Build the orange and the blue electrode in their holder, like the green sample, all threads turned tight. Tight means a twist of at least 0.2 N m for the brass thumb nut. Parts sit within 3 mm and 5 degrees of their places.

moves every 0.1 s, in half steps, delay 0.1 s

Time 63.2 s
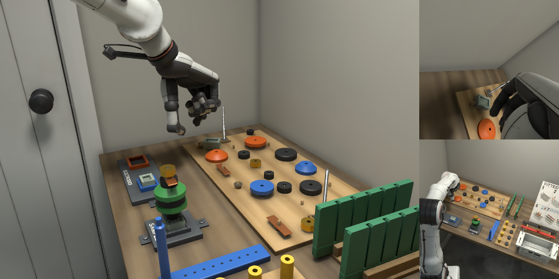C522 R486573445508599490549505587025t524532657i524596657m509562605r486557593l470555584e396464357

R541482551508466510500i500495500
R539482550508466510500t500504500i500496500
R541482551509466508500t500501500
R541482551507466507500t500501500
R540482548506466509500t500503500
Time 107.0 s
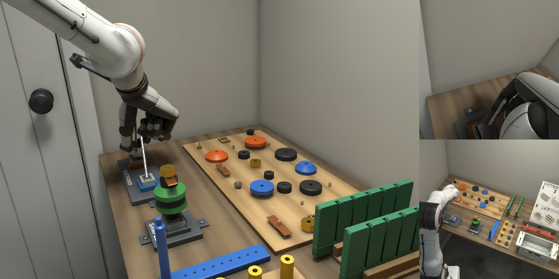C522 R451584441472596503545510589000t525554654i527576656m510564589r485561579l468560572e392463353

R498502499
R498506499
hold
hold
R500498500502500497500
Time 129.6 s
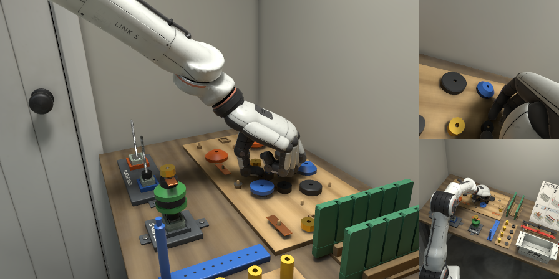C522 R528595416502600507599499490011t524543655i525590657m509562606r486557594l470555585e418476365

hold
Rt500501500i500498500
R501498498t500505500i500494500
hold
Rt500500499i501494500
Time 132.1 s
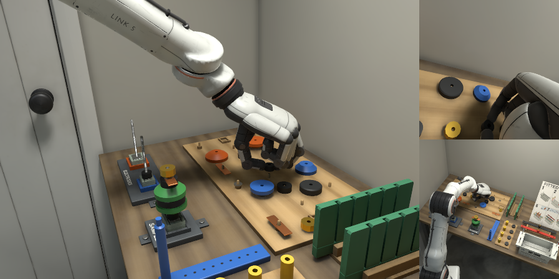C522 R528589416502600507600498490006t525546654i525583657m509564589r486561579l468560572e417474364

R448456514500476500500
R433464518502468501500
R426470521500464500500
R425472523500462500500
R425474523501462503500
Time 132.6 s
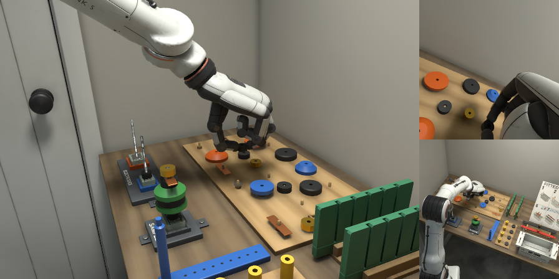C522 R513579421502600507599497517006t525546654i525583657m509564588r486561579l468560572e404467358

R425472523501462503500
R425472523501462503500
R428472522501464503500
R425474523501464503500
R424472525501462503500
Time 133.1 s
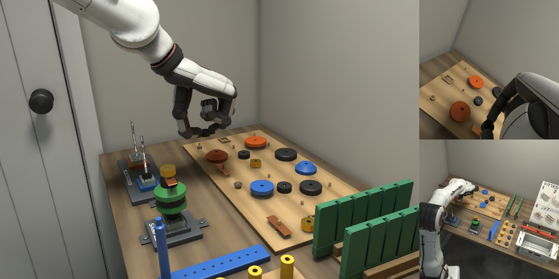C522 R493571427500600506587497550006t525546654i525583657m509564588r486561579l468560572e392462351

R427472524501462503500
R425472523501462503500
R425474523502462504500
R427472524502462504500
R428474522499464504500
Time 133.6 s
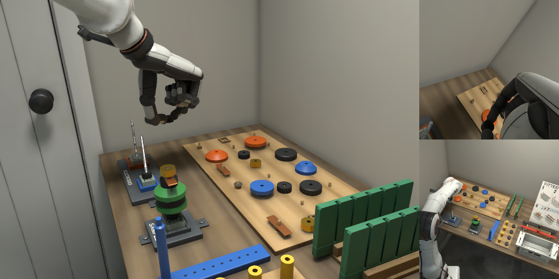C522 R472564434497600505564498577006t525546654i525583657m509564588r486561579l468560572e382460344

R431476522499466504500
R439478520501468503500
R447480515501472503500
R461492513501482503500
R476506508
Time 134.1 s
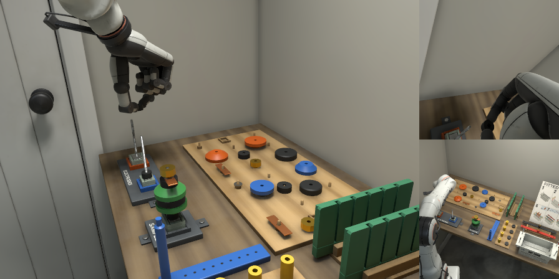C522 R456558439496600503540498592006t525546654i525583657m509564588r486561579l468560572e377460341

R486510503
hold
hold
R501500498501500503500
hold
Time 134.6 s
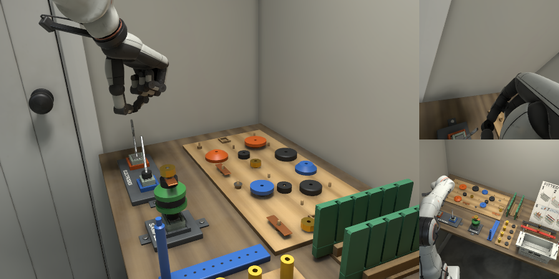C522 R454560440495600504538499592006t525546654i525583657m509564588r486561579l468560572e376460341

hold
R494506501
R488516504502500501500
R488520504503500502500
R493516500
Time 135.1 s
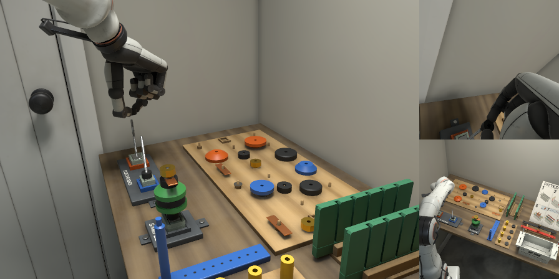C522 R452562441493600504538499592006t525546654i525583657m509564588r486561579l468560572e377460341

R498510499
hold
hold
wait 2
R498500499
R498504499
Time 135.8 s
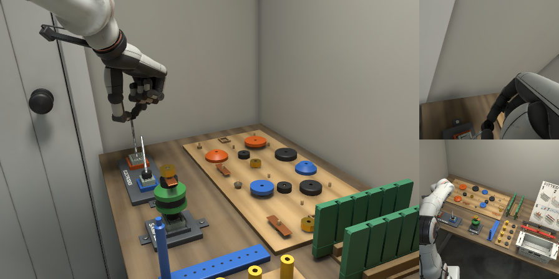C522 R452564441493600505538498592006t525546654i525583657m509564588r486561579l468560572e377460342

R499506497
R499504497
R499502497
R499502497
R501502498
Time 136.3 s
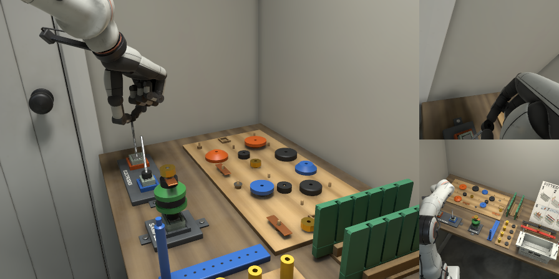C522 R451566441493600505538498592006t525546654i525583657m509564588r486561579l468560572e378460342

hold
hold
hold
R498516499
R498534499
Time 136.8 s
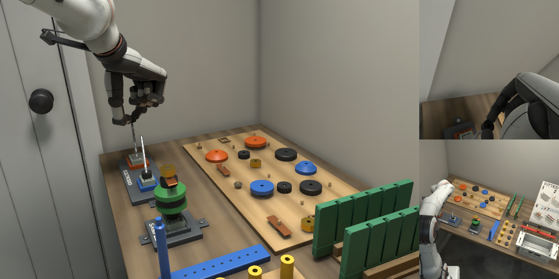C522 R452566441493600505538498592006t525546654i525583657m509564588r486561579l468560572e378460342

R498550499
R501558498
R501558498
R499554497
R499544497
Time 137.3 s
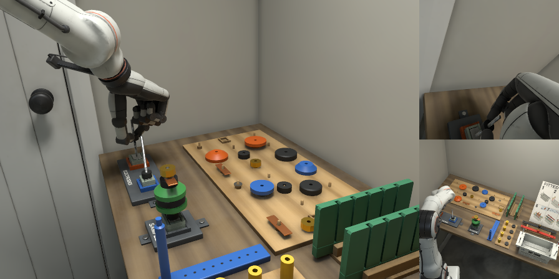C522 R452579441493600505538498592006t525546654i525583657m509564588r486561579l468560572e383461347

R498536499
R498526499
R498516499
R501508498
hold
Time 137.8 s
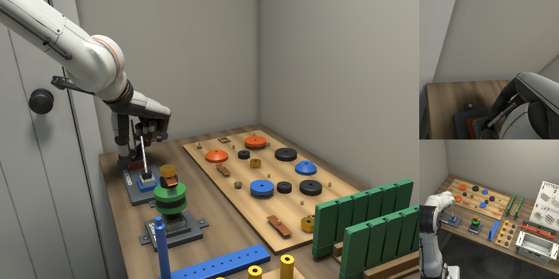C522 R451588441493600505538498592006t525546654i525583657m509564588r486561579l468560572e387462350

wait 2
Rt500503499i500497499
R498498499t500500499i500499500
Rt500499500i500501500
Rt500498500i500502500
Rt500498500i500502499
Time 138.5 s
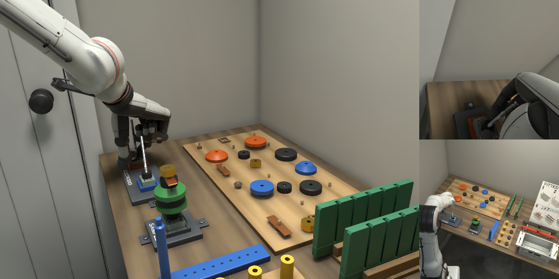C522 R451589441493600505538498592008t524545654i525584657m509564588r486561579l468560572e388462351

Rt500497500i499503500
Rt500496500i499506500m500499506r500497504l501497503
Rt500499500m500497510r500496505l500498504
Ri500503499m500498512r500497509l501497508
Rm500500509r500499507l501499505
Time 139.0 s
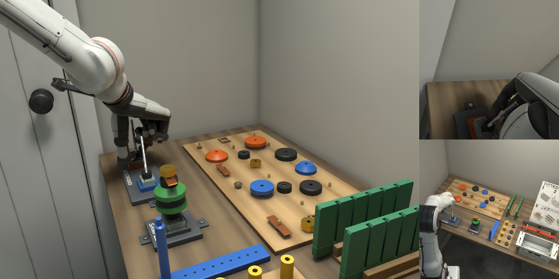C522 R451589441493600505538498592013t524541654i524591657m509561597r486558584l468557576e388462351

Rm500501506r500499505
Rr500500503l501500502
R499492497m500500502r500500503l500500502
R499482497r500500503l500500502
R501470498r500500502l500500502
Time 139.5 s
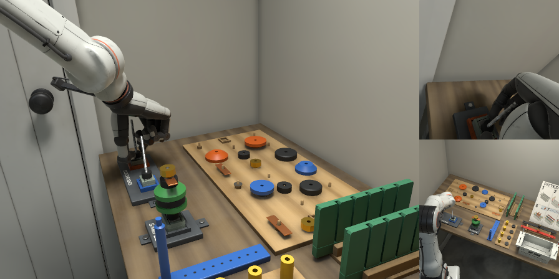C522 R451588440493600505538498592013t524542654i525592656m509562605r486557592l469556582e387462350

R500462500l501500502
R498468499
R498484499l501499501
hold
hold
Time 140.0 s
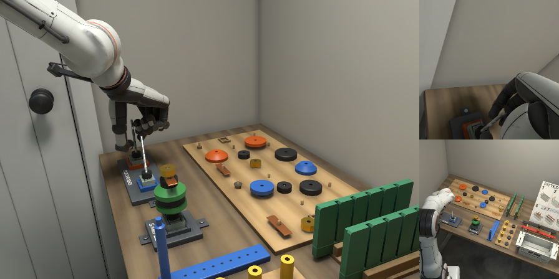C522 R451581441493600505539498592013t524542654i525592656m509562605r486557594l470556584e384461347

hold
Rt500499502i499501503m500500502
Rt500490512i499513514m499501514
Rt499471521i500532521m497520549
Rt500459519i505546516m496561566
Rt499456507i509539504m498579550
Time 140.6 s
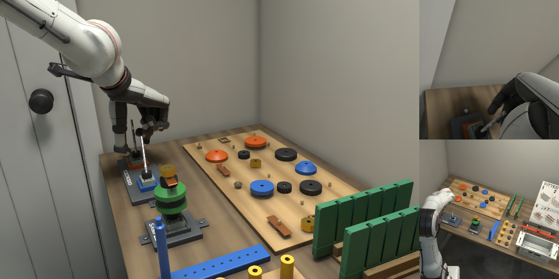C522 R451581441493600505538498592052t524521673i524618677m507571644r486557594l470555584e384461347

Rt498472499i508516499m503560519
Ri505506498m504531502
hold
hold
Rm500501500
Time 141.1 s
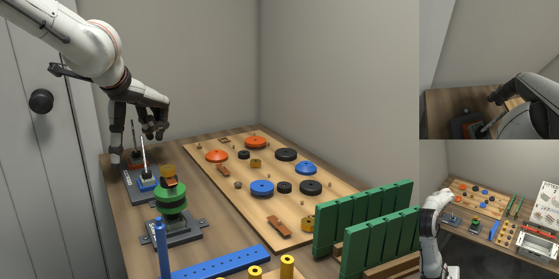C522 R451581441493600505538498592136t522485675i533644679m509649678r486557594l470555584e384461347

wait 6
R499478497t500507502i500501500m500498500
R499456497t500513502i500495500m500492500
R501434498t499515501i500491500m500488500
R501426498498498499500t499511500i501491499m500488500
R514416490t500509499i501492499m500488500
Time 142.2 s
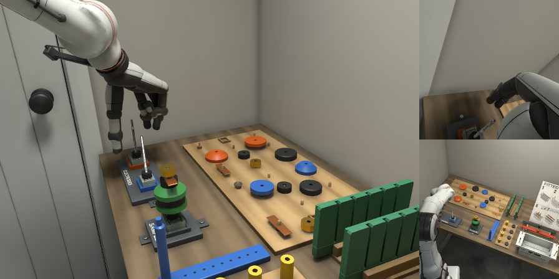C522 R452571441493600505538498592116t521500677i533636679m509639678r486557594l470555584e380460344

R533418479498496499500t500510500i500490500m500488500
R562440464498496499500t500512500i500488500m500488500
R581474453497496498500t500512500i500489500m500488500
R593494449498496499500t500509500i500489500m500488500
R594500447498496499500t500509500i500488500m500488500
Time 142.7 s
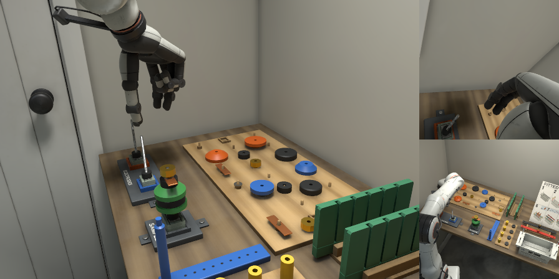C522 R466556432495600504535498594081t521516677i534619678m509619678r486557594l470555584e379460342

R595504445497496498500t500509500i500488500m500488500
R592506448t500509500i500495500m500495500
R590516447498498496500t500502500i500495500m500495500
R587528447498496496500t500502500m500496500
R585536450498496496500t500504499i500496499m500497499
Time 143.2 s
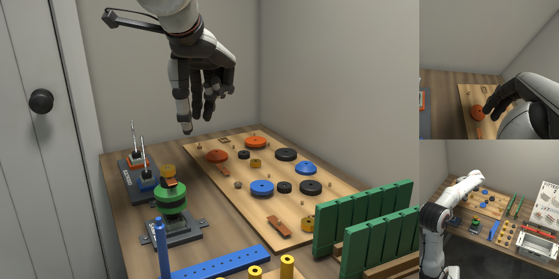C522 R492559418497600502532499595058t521527677i534605678m509606678r486557594l470555584e395463347

R584542452498496496500t501519496i499490498m500491497r500501497l500501497
R580542454498498496500t500503500i500498500m500498500r500501500l500501500
R576542457498498496500t500495501i500503501m500502501r500500501l500500501
R567536460498498496500
R557532463498498496500
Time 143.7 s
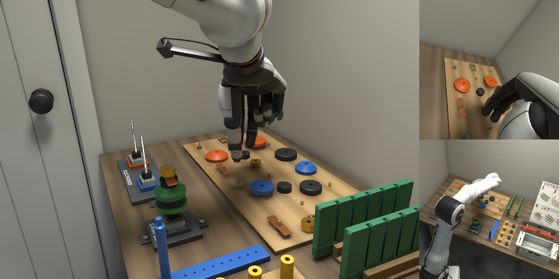C522 R514570406498600501528500596049t522531676i533602678m509602678r486557594l470556584e414470349

R547526471
R536524478499498497500
R524522485
R513518492
R502510497
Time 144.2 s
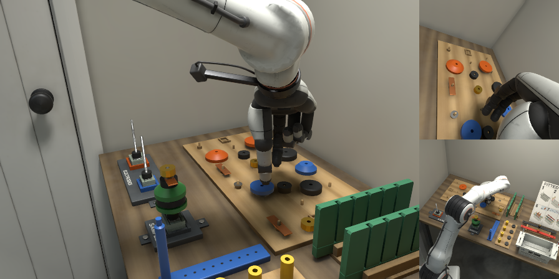C522 R525578400499600500527500596053t522529676i533603678m509603678r486557594l470556585e426477348

R498502499
hold
hold
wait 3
R496496499
hold
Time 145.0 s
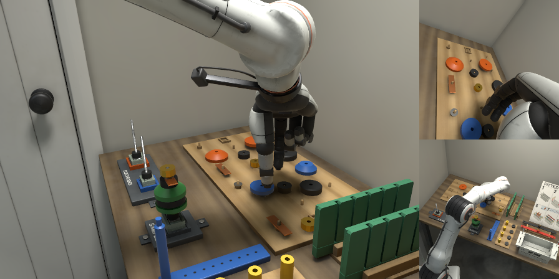C522 R525579399500600500527500596053t522529676i533603678m509603678r486557594l470556585e427477348

hold
hold
R491512503
R484526506501500498500
R482534505
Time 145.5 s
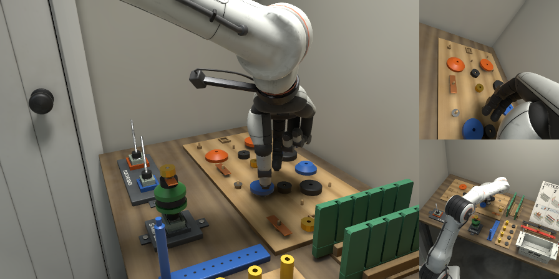C522 R524581400499600500527500596053t522529676i533603678m509603678r486557594l470556585e426477349

R486530503
R492526502
R496518499
R498508499
R498500499
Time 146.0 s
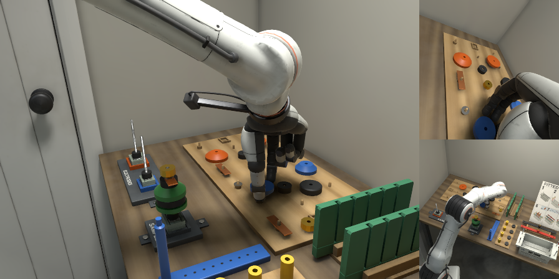C522 R522588401500600500527500596053t522529676i533603678m509603678r486557594l470556585e427478349

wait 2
Rt500505500i500495500m500495500
R497496498
Rt500505500i500494500m500495500
Rt500504500i500494500m500495500
Rt500499500i500494500
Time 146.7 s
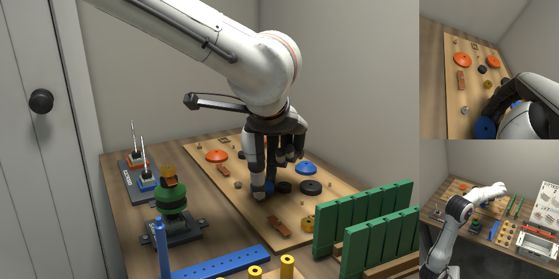C522 R522588401500600500527500596043t522534677i533598678m509598678r486557594l470556585e427478349

Rt499500500i500499500m501500500
Rt500506499i500499499m500500499r500500499l501500499
Rt501511498i500498499m500499499r500500496l501500496
Rt501511498i499495499m500496499
Rr500500496l501501496
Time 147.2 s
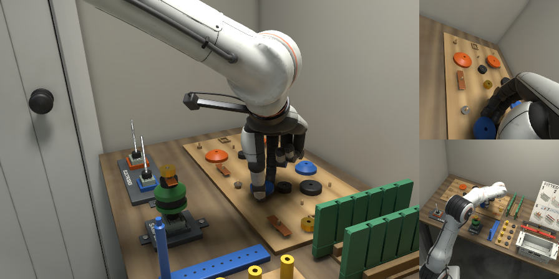C522 R522588401500600500527500596041t521534677i534597678m509597678r486557593l470556584e427478349

Ri499493499m500495499r500500496l501501496
R498490499r500500496
R498482499r500501496l500501497
R498470499t502510498r500501496l500501497
R496464499
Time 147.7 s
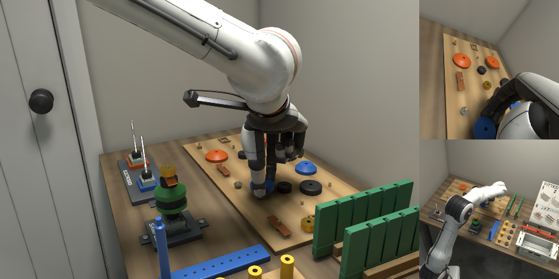C522 R522586401500600500527499596040t521535676i534596679m509596678r486557586l470557577e426477349

R482454502500496500500r499501496l500501497
R464448508500492500500
R441450514500488500500
R423454519500484500500t501510498r500502499l500501499
R414454522499482502500
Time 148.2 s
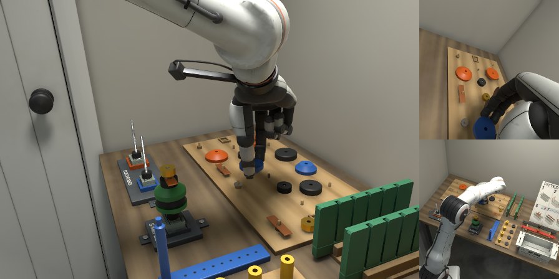C522 R515575402501600501522499598040t522535676i534596679m509596678r486558581l469559573e418472348

R408452524499480502500
R409454522499478502500r499502499
R406454522501478503500
R412456521501480503500
R419458521501482503500
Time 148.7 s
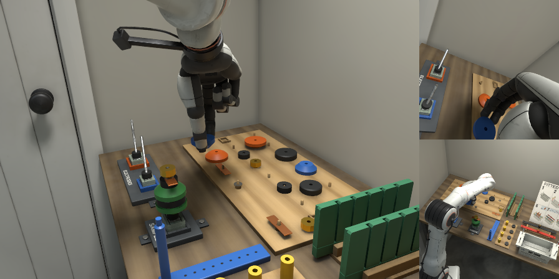C522 R491562408502600501503499600040t522535676i534596679m509596678r486561579l469560572e400464347

R427464517499484504500
R435468515499486504500
R446474513501488503500
R456480512501490503500
R468496508
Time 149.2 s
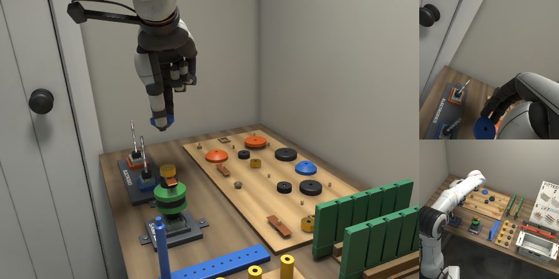C522 R472553413501600501489499599040t522535676i534596679m509596678r485561579l469560572e387461344

R481506504
R492506502
hold
R498500499
hold
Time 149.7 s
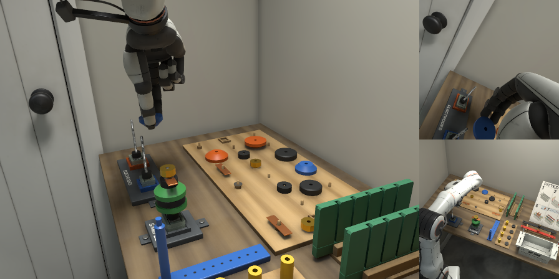C522 R468553414500600501487499599040t522535676i534596679m509596678r485561579l469560572e385461343

hold
hold
R501500498
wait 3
R488506497
R477512495
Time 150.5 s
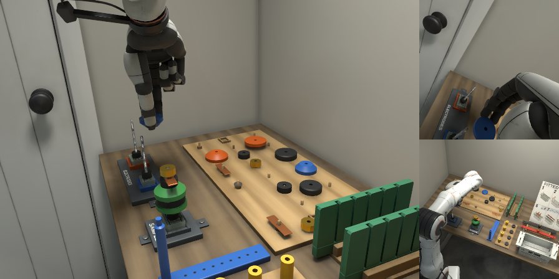C522 R468553414500600501487499599040t522535676i534596679m509596678r485561579l469560572e386461344

R474514495
R477512495
R485510497
R491510499
hold
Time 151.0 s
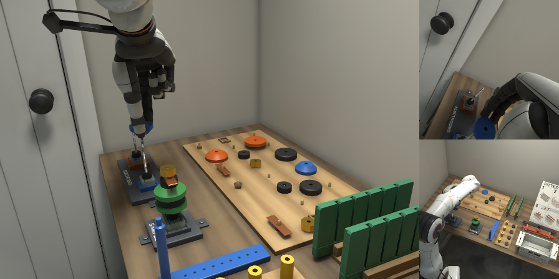C522 R462557413500600501487499599040t522535676i534596679m509596678r485561579l469560572e382460342

hold
hold
hold
R498502499
R498504499
R500506500
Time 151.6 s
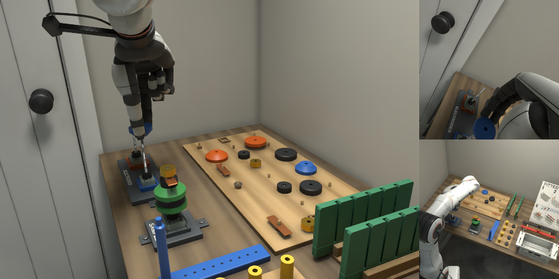C522 R462558413500600501487499599040t522535676i534596679m509596678r485561579l469560572e382460342

R500506500
R498506499
hold
hold
hold
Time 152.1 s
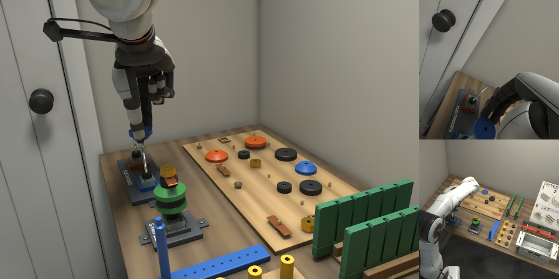C522 R462560413500600501487499599040t522535676i534596679m509596678r485561579l469560572e382460342

R501520498
R501540498
R501558498
R498560499
R498556499
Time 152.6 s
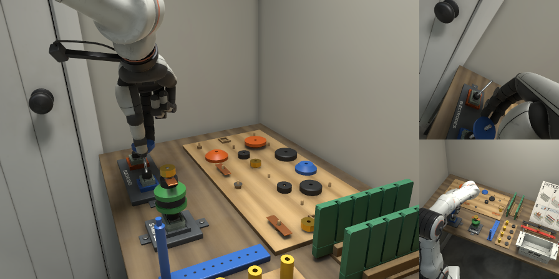C522 R462569413500600501487499599040t522535676i534596679m509596678r485561579l469560572e385461344

R498544499
R499534497
R498522499
R500510500
R500502500
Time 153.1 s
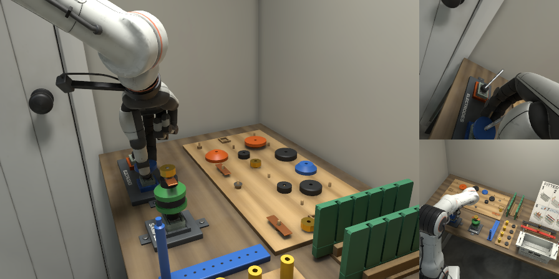C522 R462579413500600501487499599040t522535676i534596679m509596678r485561579l469560572e390462346

hold
hold
R500500500
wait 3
Rt501506499i499496499m500498499
Rt500501500i500499500m500499500
R499502497t500499500i500501500m500501500
Rt500499500i500502500m500502500
Rt500498500i500502500m500503500
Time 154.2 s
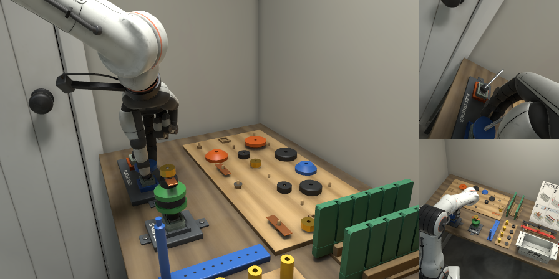C522 R462579413500600501487499599042t522534677i534597679m509597678r485561579l469560572e390462346

Rt500498500i500503500m500503500
Rt500497500i500503500m500503500r501500500l499500500
Rt500499500i500504500r501498505l500497503
Ri500502500l500498504
Rm500501500r500496506l501498508
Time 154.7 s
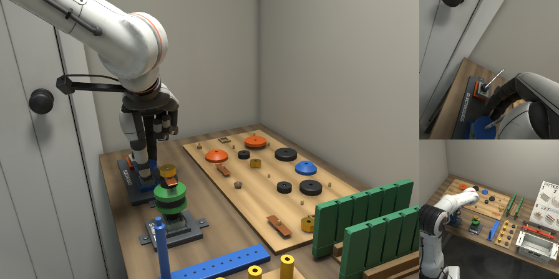C522 R462580413500600501487499599049t522531677i534601679m509601678r486560581l468559573e391462346

Rr499498508l501500505
Rl501500503
Ri500499499r500501505l501500502
Rr500500503l500500502
Rl500500502
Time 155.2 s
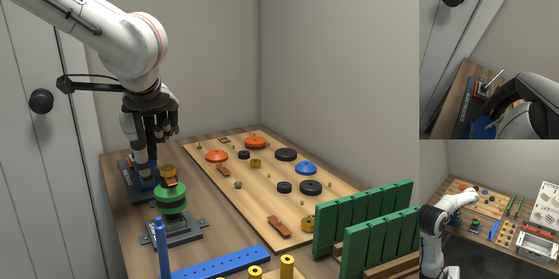C522 R462580413500600501487499599049t522531677i534602678m509602678r486557591l469557581e391462346

R504496501t500496500i500505500m500504500l500500502
R518488505500502500500t500493500i500507500m500507500r500500501
R539486509500504500500l501499501
R561490513500506500500l501499501
R574494518500508500500
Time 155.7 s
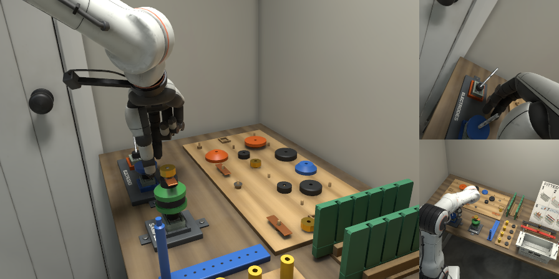C522 R466578414500600501488499599061t522525677i534608678m509608678r486557594l469556584e393462347

R588494522501510498500
R595494531501514498500
R592496541501514498500
R588496555499512497500
R582498565499512497500
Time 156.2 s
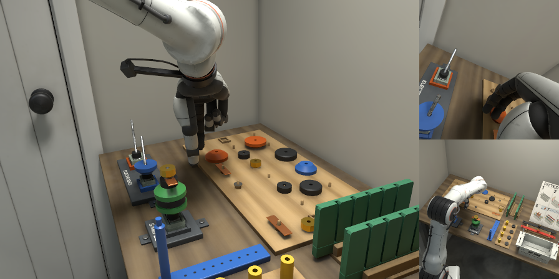C522 R490577422499600500499500600063t522524677i534608678m509609678r486557594l470556584e410469353

R576496571502514497500
R576496574502514497500
R574494573502512497500
R569496569502512497500
R564496563503512495500
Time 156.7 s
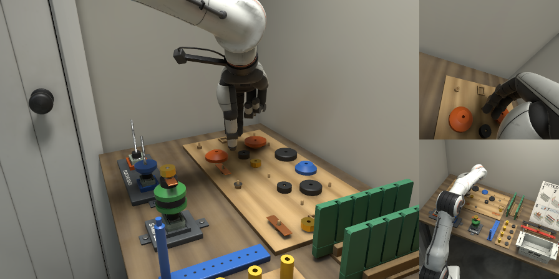C522 R512577441498600499510501599063t522524677i534608678m509609678r486557594l470556584e426481364

R557496559503510495500
R549496549501508496500
R542498542502508497500
R531504532
R522510521502502497500
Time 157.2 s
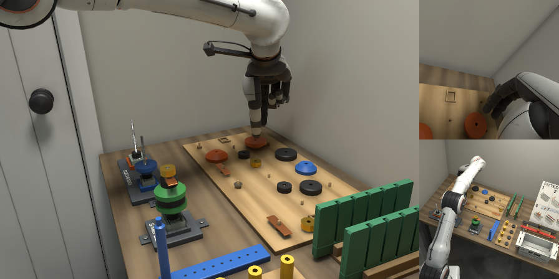C522 R526576455499600499518501598063t522524677i534608678m509609678r486557594l470556584e437495373

R511510512
R504504505
hold
hold
hold
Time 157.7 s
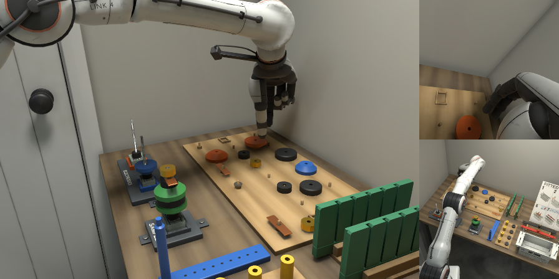C522 R531579459500600500520500598063t522524677i534608678m509609678r486557594l470556584e440500375

hold
hold
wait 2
R486510500
R475524502
R473532504
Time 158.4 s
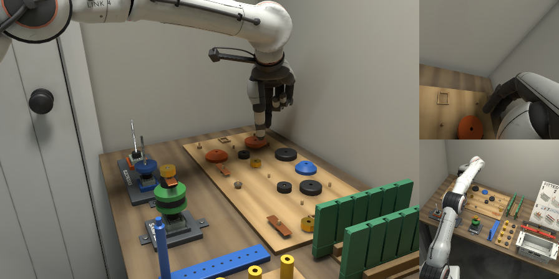C522 R529580460500600500520500598063t522524677i534608678m509609678r486557594l470556584e439499375

R482532502
R487528501
R493520500
hold
R498502499
